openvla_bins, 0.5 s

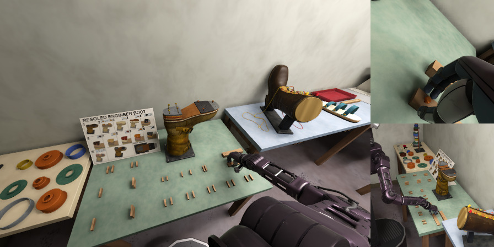R 273 237 736, -2 72 70, -26 -68 69, 18, tips 12 24 104, 20 55 105, 6 55 105, -9 34 55, -18 34 49. Base. Camera 683, 0 -76 -65

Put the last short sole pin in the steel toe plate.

128 128 128 128 128 128 12 128 134 128 128 122 128 128 122 127 128 128 128 128 127 129 128 128 128
